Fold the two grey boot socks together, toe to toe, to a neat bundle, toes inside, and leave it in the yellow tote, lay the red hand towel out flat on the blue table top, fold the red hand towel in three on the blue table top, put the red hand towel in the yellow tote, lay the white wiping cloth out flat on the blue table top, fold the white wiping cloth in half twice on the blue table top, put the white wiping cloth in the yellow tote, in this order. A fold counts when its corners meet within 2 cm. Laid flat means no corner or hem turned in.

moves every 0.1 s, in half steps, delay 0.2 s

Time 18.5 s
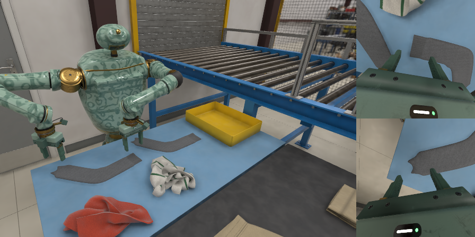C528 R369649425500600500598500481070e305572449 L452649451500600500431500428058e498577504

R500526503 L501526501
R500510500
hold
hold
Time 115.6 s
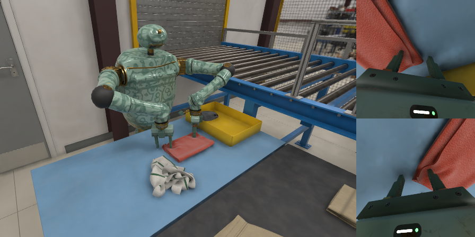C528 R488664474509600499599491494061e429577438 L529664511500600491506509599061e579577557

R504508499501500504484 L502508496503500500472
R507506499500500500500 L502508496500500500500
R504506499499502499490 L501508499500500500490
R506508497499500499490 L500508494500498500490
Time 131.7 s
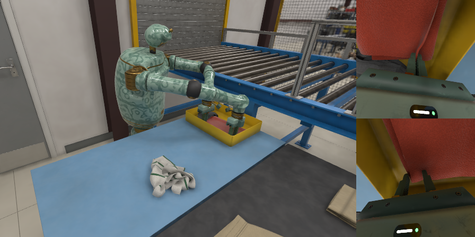C528 R585661500492599493577510563034e523584488 L548661543496600496422495437004e553586614

R500502500500500503490
R503502503498500504500
R507504507496500504490
R510502507494500505490
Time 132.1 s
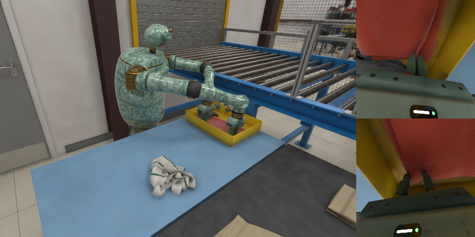C528 R585661500492599493577511563030e523584488 L548661543496600496422495437004e553586614

R510502507494500508490
R511502509496500504493
R507502510499500501494
R501502504500500500495
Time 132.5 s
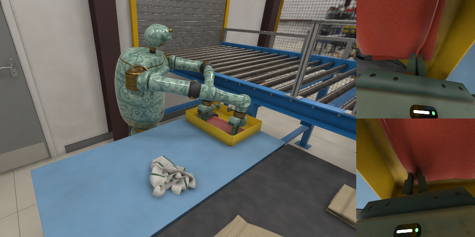C528 R587661501487599490577516562012e524589500 L548661543496600497422495437004e553586614

R500502503
hold
hold
R503482503502500496500 L506482503501500499500
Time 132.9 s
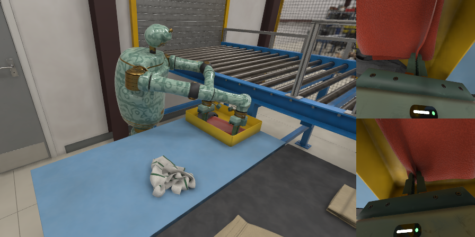C528 R588661502487599490577516562008e524592506 L548661543496600496422495437004e553586614

R504462507506500492500 L510460507503500497500
R501444507510500488500 L511446509503500497500
R501436510512500486500 L514438509504500496500
R501442510512500489500 L514444509
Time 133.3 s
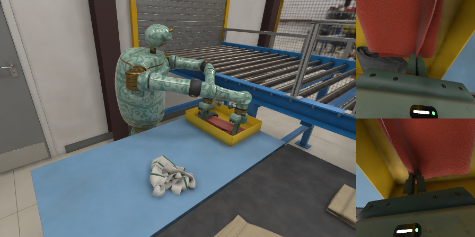C528 R589656503491599492577512562007e525585498 L550655544497600498422496437003e553583615

R501456507509500492500 L510456507503500497500
R501474504506500495500 L506476503
L501492501
hold
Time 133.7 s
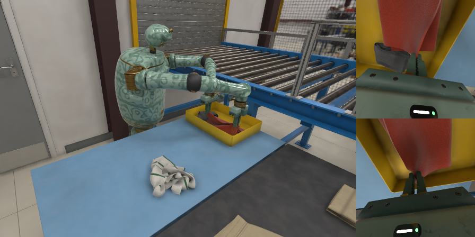C528 R590644505499600499578501563007e522574486 L553644545500600500422500437003e553575616

hold
hold
R500502500
R497520497499500501500 L500504500
R495538494497500503500 L500508500
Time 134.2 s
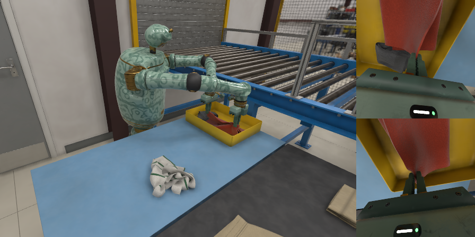C528 R590644505500600500578500563007e522574485 L553644545500600500422500437003e553574616

R495550494497500503500 L500510500
R492554494497500503500 L500512500
R492550494497500503500 L500510500501500499500
R495540494497500503510 L499506499
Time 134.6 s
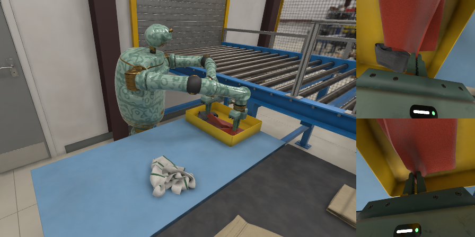C528 R589652504498600498578503563007e522578487 L553646545500600500422500437003e553575616

R496522496 L499504499
R494506497500500500503
R494496497
R496494498
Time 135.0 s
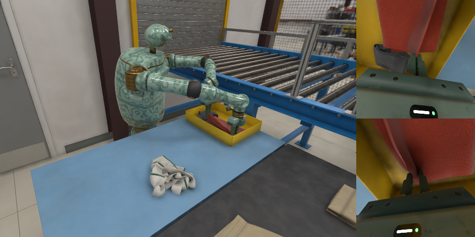C528 R588661503496600496578506563017e523584488 L553648545500600501422500437003e553576615

R500490500 L499498501
R500488500
R499490501
hold
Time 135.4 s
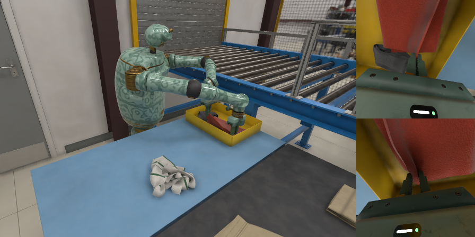C528 R587659502496600497578505563018e523583487 L553648545500600500422500437003e553576615

hold
hold
R500500503500500500491
R501500501500500500491
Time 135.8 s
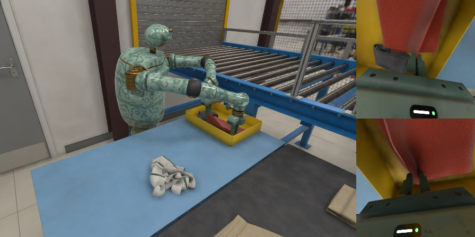C528 R587658502496600497578505563018e522582487 L553648545500600500422500437003e553576615

R500500500500500500494
R499500501500500500494
R499500501500500500495
R500500500500500500495
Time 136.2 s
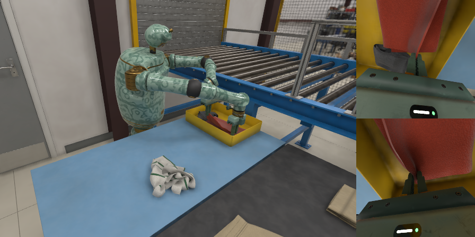C528 R588659503496600497578505563010e523582487 L553648545500600500422500437003e553576615

R499498499500500500495
hold
hold
hold
hold
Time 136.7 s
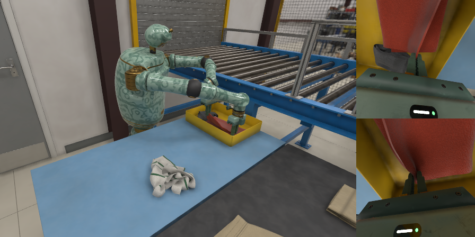C528 R588658503496600497578505563009e523582487 L553648545500600500422500437003e553576615

hold
R501476504500500497500 L500488503
R504450507502500496500 L503476506
R505434509503500497500 L504470507
R507430510504500496500 L504468507500500500500
R505438509 L503472506
